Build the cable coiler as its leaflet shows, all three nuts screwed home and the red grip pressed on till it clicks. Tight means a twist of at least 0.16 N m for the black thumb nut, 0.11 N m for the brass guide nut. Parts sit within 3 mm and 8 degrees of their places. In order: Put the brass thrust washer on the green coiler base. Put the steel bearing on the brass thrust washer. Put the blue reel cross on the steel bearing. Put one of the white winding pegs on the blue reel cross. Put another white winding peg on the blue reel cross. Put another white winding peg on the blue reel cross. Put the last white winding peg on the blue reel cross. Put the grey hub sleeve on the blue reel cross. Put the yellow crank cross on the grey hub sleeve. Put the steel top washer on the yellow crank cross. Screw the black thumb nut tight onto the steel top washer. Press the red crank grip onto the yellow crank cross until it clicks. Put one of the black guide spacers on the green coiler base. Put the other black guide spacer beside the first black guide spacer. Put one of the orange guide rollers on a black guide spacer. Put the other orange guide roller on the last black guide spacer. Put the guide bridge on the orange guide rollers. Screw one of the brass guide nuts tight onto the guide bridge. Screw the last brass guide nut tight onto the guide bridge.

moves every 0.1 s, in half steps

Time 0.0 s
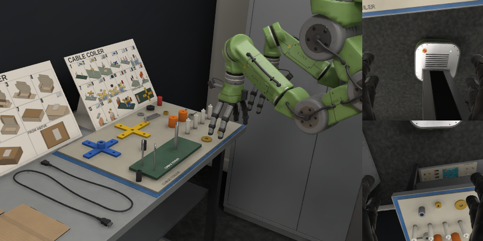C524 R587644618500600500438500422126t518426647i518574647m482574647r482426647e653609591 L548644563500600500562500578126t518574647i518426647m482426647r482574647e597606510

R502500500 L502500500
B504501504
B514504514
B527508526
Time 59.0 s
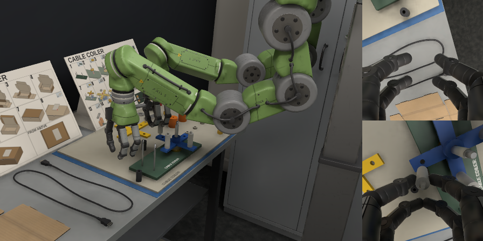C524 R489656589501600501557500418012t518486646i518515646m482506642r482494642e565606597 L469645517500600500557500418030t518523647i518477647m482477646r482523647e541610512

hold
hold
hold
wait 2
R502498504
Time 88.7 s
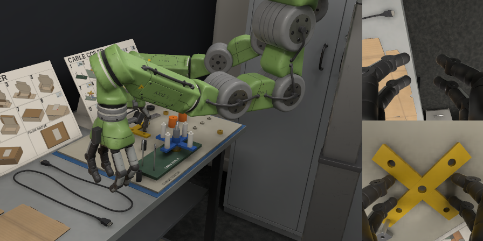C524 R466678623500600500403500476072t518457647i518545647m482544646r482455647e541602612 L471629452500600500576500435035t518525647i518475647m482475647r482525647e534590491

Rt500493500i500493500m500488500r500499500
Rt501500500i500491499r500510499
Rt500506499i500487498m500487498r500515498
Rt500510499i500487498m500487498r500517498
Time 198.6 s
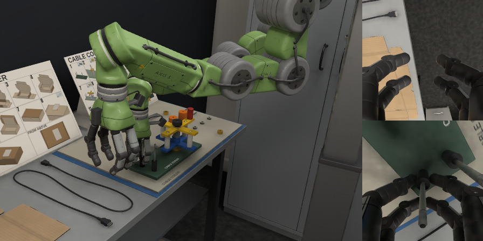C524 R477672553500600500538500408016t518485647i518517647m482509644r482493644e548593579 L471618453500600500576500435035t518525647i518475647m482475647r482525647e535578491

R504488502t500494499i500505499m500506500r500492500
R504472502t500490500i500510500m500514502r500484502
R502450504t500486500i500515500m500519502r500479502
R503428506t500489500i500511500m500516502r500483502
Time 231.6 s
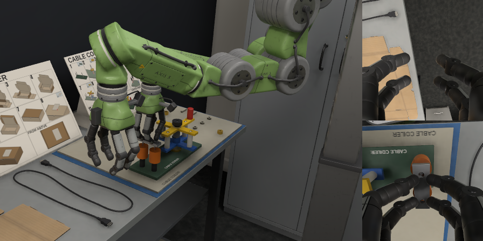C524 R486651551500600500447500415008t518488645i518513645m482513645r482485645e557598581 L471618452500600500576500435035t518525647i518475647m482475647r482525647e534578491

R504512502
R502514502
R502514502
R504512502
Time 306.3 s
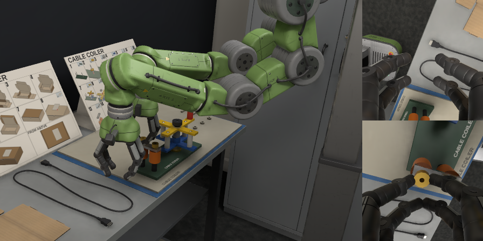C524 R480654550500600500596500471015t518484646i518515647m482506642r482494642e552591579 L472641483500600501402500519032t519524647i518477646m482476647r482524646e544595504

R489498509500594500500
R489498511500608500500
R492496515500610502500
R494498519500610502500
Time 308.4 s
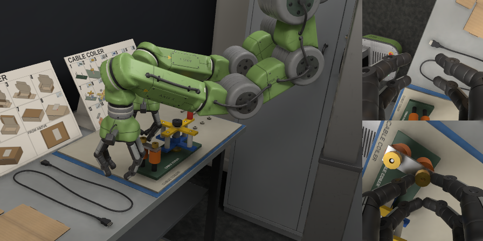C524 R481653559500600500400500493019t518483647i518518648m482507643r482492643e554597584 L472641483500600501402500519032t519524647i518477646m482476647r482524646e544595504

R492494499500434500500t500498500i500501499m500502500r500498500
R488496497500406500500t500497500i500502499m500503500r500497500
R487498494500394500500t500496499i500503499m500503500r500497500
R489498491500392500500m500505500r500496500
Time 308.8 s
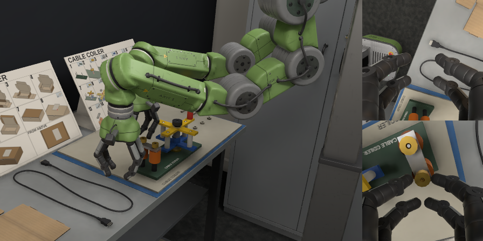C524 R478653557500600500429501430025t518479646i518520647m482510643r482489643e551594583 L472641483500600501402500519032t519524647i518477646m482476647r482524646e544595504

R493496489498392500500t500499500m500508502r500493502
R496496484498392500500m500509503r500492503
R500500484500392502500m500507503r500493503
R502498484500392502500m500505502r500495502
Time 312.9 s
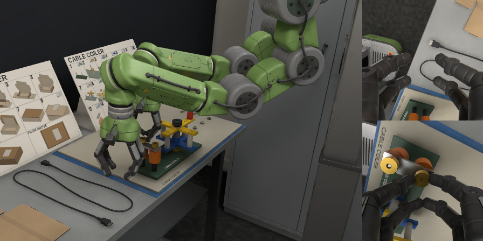C524 R482654559500600500401500514015t518484646i518515646m482506643r482494642e554597584 L472641483500600501402500519032t519524647i518477646m482476647r482524646e544595504

hold
hold
Rt500508497i500488496m500496499r500504499
R502498502500496500500t500503499i500496499m500499500r500501500
R500496502500484500500t500499500i500501500m500501500r500499500
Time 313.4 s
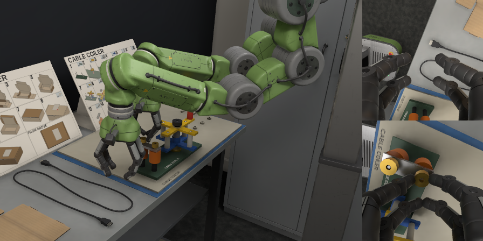C524 R482654559500600500401500515016t518484647i518515646m482506643r482493643e555597584 L472641483500600501402500519032t519524647i518477646m482476647r482524646e544595504

R498494502500464500500t500499500i500501500
R492494501500432500500t500499500i500502500m500502500r500498500
R488496499500402500500t500498500i500502500m500502500r500498500
R485498496500390502500t500496500i500504500m500504500r500496500
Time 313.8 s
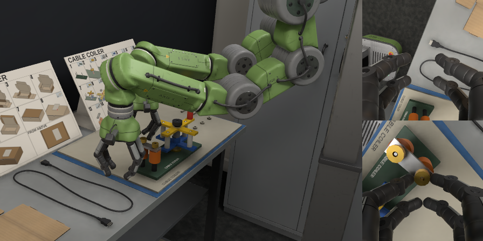C524 R479653559500600500406500466021t518481647i518518647m482508643r482491643e552595583 L472641483500600501402500519032t519524647i518477646m482476647r482524646e544595504

R487498490500388502500i500504499
R492498487500386500500t500499499i500502499m500506501r500494501
R494498485500386500500i500501500m500508503r500493503
R498498484500388500500m500508503r500493503
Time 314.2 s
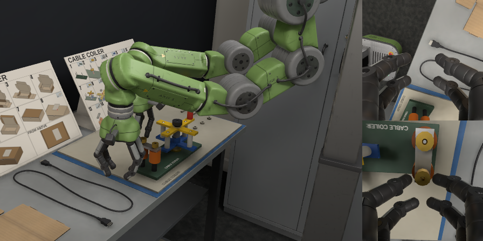C524 R476653556500600500464500407026t518479646i518521646m482514644r482485644e550592582 L472641483500600501402500519032t519524647i518477646m482476647r482524646e544595504

R502498484500386500500m500506502r500494502
R504498483500386500500t500499501m500504501r500496501
R508498483500388500500
R512498486500388500500
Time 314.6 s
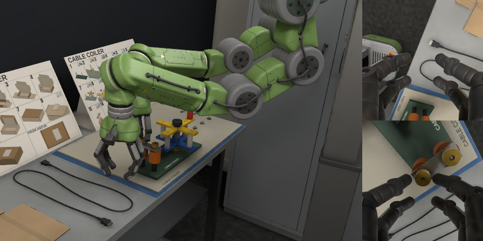C524 R477653552500600500548500412027t518478647i518522647m482520646r482480646e549590579 L472641483500600501402500519032t519524647i518477646m482476647r482524646e544595504

R517498488500386500500
R519502492500386500500m500501500r500499500
R518502496498396500500
R514502500498436500500
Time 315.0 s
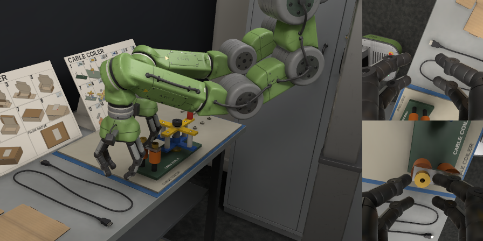C524 R480653550500600500597500477028t518478647i518522647m482521646r482479646e552591579 L472641483500600501402500519032t519524647i518477646m482476647r482524646e544595504

R506500501500478502500
hold
R502498502500500500500
hold
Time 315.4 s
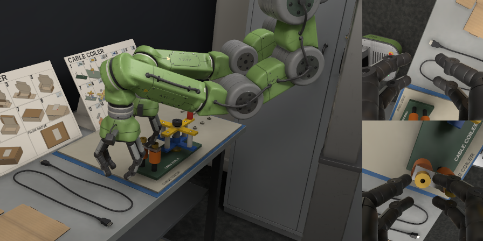C524 R480654550500600500599500487028t518478647i518522647m482521646r482479646e552591579 L472641483500600501402500519032t519524647i518477646m482476647r482524646e544595504

hold
Rt500504499i500497500m500498500r500502500
Rt500509500i500492500m500492500r500507500
Rt500502500i500498500m500498500r500501500
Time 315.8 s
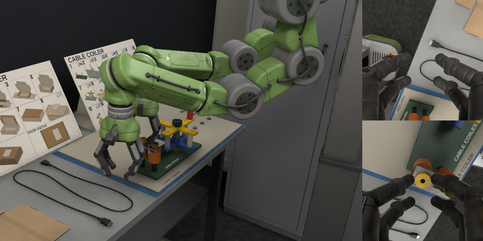C524 R480654550500600500599500487018t518483647i518518647m482518646r482482646e552591579 L472641483500600501402500519032t519524647i518477646m482476647r482524646e544595504

R502500502500502500500t500505499i500493498m500493498r500507498
Rt500508496i500487494m500488495r500512495
Rt500511495i500484493m500485494r500516494
Rt500510496i500485494r500511496
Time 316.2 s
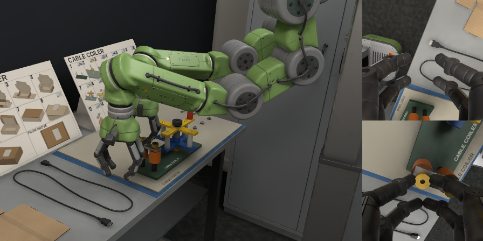C524 R480654550500600500599500486015t518485646i518516645m482506642r482493642e552591579 L472641483500600501402500519032t519524647i518477646m482476647r482524646e544595504

R502496500500504500500t500511496i500484494m500494498r500506498
R500496500500516500500
R498496502500534500500
R493496505500568500500
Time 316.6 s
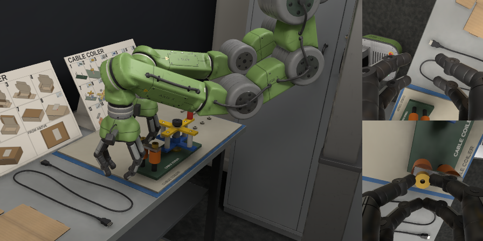C524 R479654550500600500594500466015t518485646i518516646m482506642r482494642e551591579 L472641483500600501402500519032t519524647i518477646m482476647r482524646e544595504

R489498507500598500500
R487498512500610502500
R490496513500612502500
R494496517500614500500
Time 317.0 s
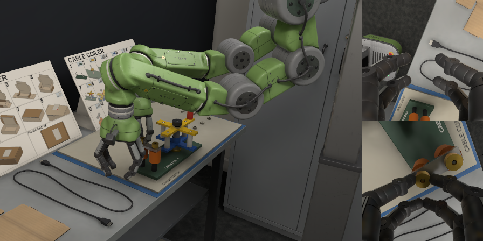C524 R477654553500600500539500408015t518485646i518516646m482506642r482494642e549590580 L472641483500600501402500519032t519524647i518477646m482476647r482524646e544595504

R496498519500614500500
R500498518500612500500
R504496520500612500500
R508498519500614502500
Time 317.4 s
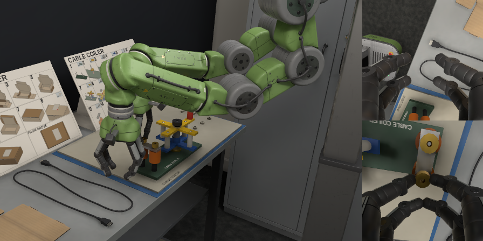C524 R477654556500600500455500411015t519485646i518516646m482506642r482494642e550592582 L472641483500600501402500519032t519524647i518477646m482476647r482524646e544595504

R512498517500614502500
R514498514500614500500
R516498512500614500500
R519498508500612500500
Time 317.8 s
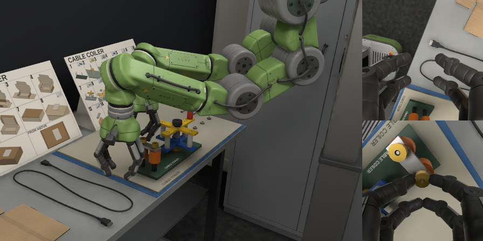C524 R480654559500600500403500476015t519485646i518516646m482506642r482494642e553596583 L472641483500600501402500519032t519524647i518477646m482476647r482524646e544595504

R519498504500606500500
R512498503500566500500
hold
hold
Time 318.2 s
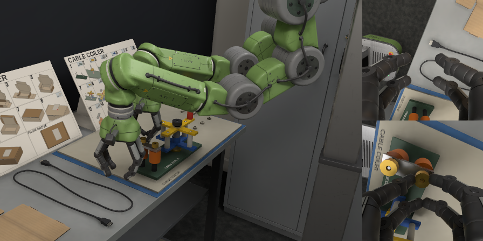C524 R482654559500600500401500516015t519484646i518515646m482506642r482494642e555597584 L472641483500600501402500519032t519524647i518477646m482476647r482524646e544595504

R502498502500500500500
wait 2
Rt500508497i500489496m500496499r500504499
R502498504500496500500t500503499i500496499m500499500r500501500
R500496504500482500500t500499500i500501500m500501500r500499500
R498494502500464500500t500499500i500501500
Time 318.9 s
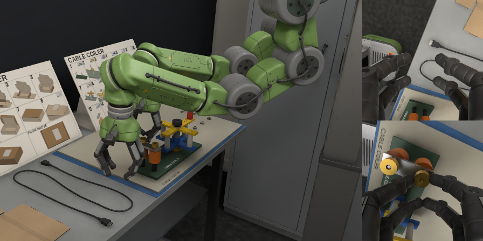C524 R481654559500600500401500511017t519483647i518516646m482507643r482493643e554597584 L472641483500600501402500519032t519524647i518477646m482476647r482524646e544595504

R492494501500432500500t500499500i500502500m500502500r500498500
R488496499500402500500t500498500i500502500m500503500r500497500
R487498495500388500500t500497500i500503500m500504500r500496500
R487498492498386500500i500503499r500497500
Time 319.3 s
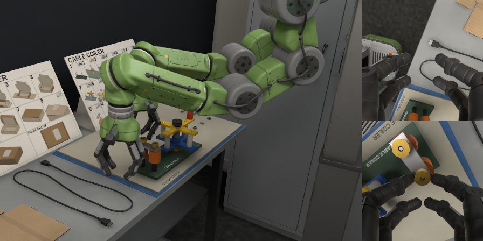C524 R478653558500600500415500447023t519480647i518519646m482510643r482490643e552594583 L472641483500600501402500519032t519524647i518477646m482476647r482524646e544595504

R490498487498386500500i500502500m500505501r500495501
R494498485500388502500m500507502r500493502
R498498484500388502500m500508503r500493503
R502498484500386500500m500506503r500494503
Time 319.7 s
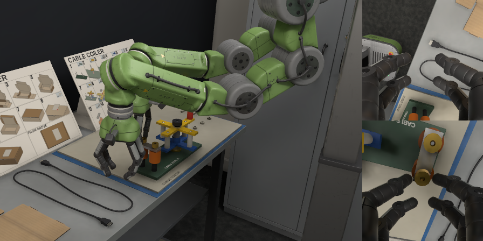C524 R476653555500600500485500401026t519479647i518521646m482517645r482483645e549591581 L472641483500600501402500519032t519524647i518477646m482476647r482524646e544595504

R506498483500386500500m500504502r500496502
R508498485500388500500m500503501r500497501
R512498486500386500500
R517500488500386500500
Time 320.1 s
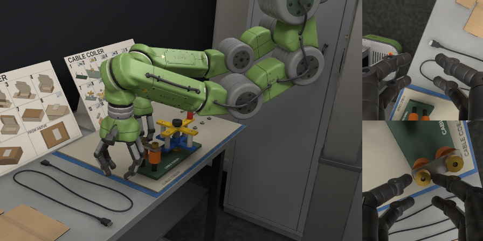C524 R477653551500600500565500424026t519479647i518521646m482521647r482479646e550590579 L472641483500600501402500519032t519524647i518477646m482476647r482524646e544595504

R519502492500386502500
R518502496500396502500e512510501
R512500499500436500500e504508500
R506500501500478500500
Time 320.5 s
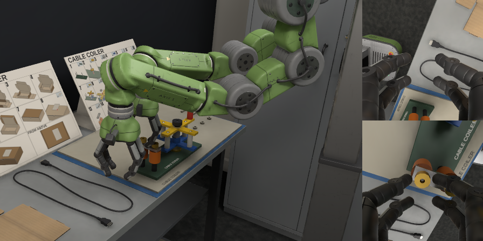C524 R480654550500600500599500485026t519479647i518521646m482521647r482479646e552592579 L472641483500600501402500519032t519524647i518477646m482476647r482524646e544595504

R502500502500496500500
hold
Rt500503500i500498500m500497500r500503500
Rt500505500i500492500m500492500r500508500
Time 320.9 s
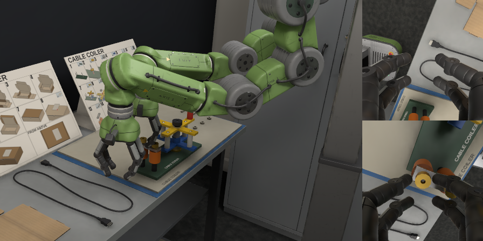C524 R480654550500600500599500487025t519480647i518521646m482521647r482479647e552592579 L472641483500600501402500519032t519524647i518477646m482476647r482524646e544596504

Rt500505500i500490500m500493500r500507500
Rt500505500i500496500m500495500
R502496500500502500500t500501500m500499500r500501500
R502498500t500506498i500492497m500494498r500506498
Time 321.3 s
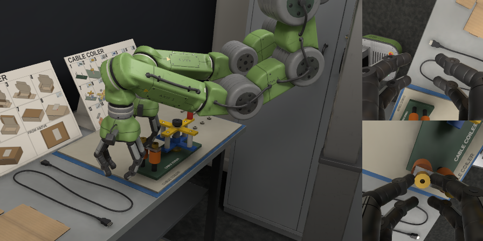C524 R480654550500600500599500486018t519483647i518517647m482514647r482486647e552592579 L472641483500600501402500519032t519524647i518477646m482476647r482524646e544596504

Rt500510496i500485494m500488495r500512495
Rt500512494i500482492m500485493r500515493
R502498502500504500500t500511495
R500496502500516500500t500512495i500481492m500491496r500509496
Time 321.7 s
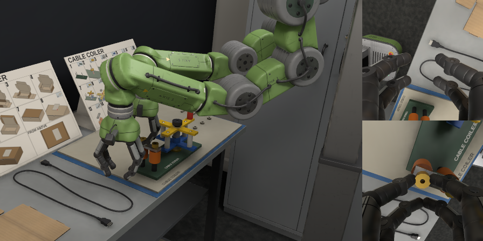C524 R480654550500600500599500485015t519485646i518516646m482506643r482494643e552592579 L472641483500600501402500519032t519524647i518477646m482476647r482524646e544596504

R498496502498534500500i500482493r500508497
R493498505498568500500
R487498508500598500500
R487496512502610500500
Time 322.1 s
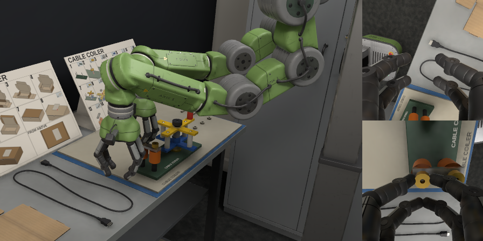C524 R478654551500600500580499440015t519485646i518516647m482506643r482494643e550591579 L472641483500600501402500519032t519524647i518477646m482476647r482524646e544596504

R490496515500612500500
R494498517500612502500
R496498519500614502500
R500498520500614500500
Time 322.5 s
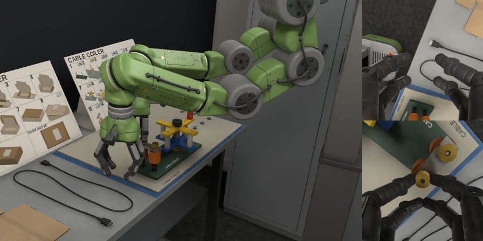C524 R476654554500600500507500400015t519485646i518516647m482506643r482494643e549592581 L472641483500600501402500519032t519524647i518477646m482476647r482524646e544596504

R504496520500612500500
R508498517500612500500
R510498517500614500500
R514498514500614500500
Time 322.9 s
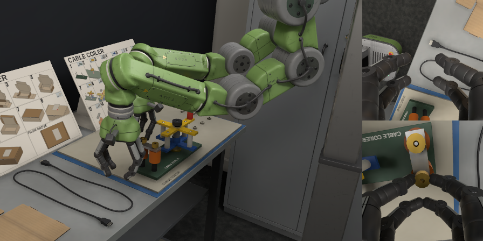C524 R478654557500600500429500430015t519485646i518516647m482506643r482494643e551594583 L472641483500600501402500519032t519524647i518477646m482476647r482524646e544596504

R518498512500612500500
R519498508500612500500
R519498504500606500500
R512498503500566500500
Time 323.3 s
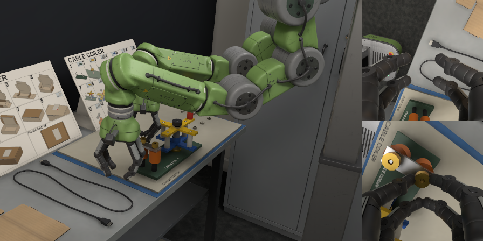C524 R481654559500600500400500505015t519484647i518515647m482506643r482494643e554598584 L472641483500600501402500519032t519524647i518477646m482476647r482524646e544596504

R506498501500524500500
hold
hold
R502498502500498500500t500510496i500487495m500494497r500506497
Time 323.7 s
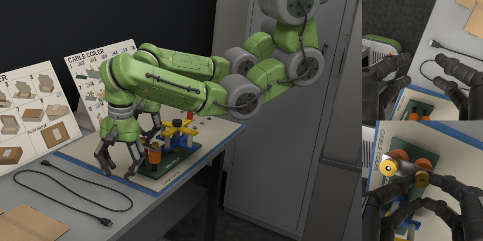C524 R482654559500600500401500516015t519484647i518515647m482506643r482494643e555598584 L472641483500600501402500519032t519524647i518477646m482476647r482524646e544596504

R502498502500496500500t500503499i500495499m500498499r500502499
R500494502500484500500t500499500i500501500m500501500r500499500
R496492502500464500500t500499500i500501500m500501500r500499500
R492494503500432500500t500499500i500502500m500502500r500498500
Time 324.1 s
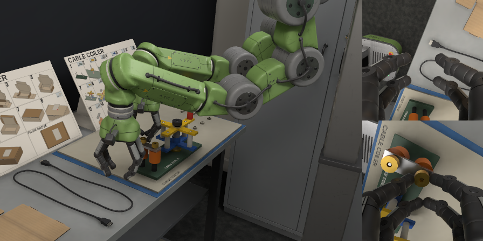C524 R481653559500600500400500502019t519482647i518517647m482507644r482493644e554597584 L472641483500600501402500519032t519524647i518477646m482476647r482524646e544596504

R488498499500402500500t500498500i500502500m500502500r500498500
R485498496500390500500t500495500i500505500m500508501r500492501
R487498492500388500500i500505499m500510502r500490502
R492498487500386500500t500499499i500503499m500510502r500490502
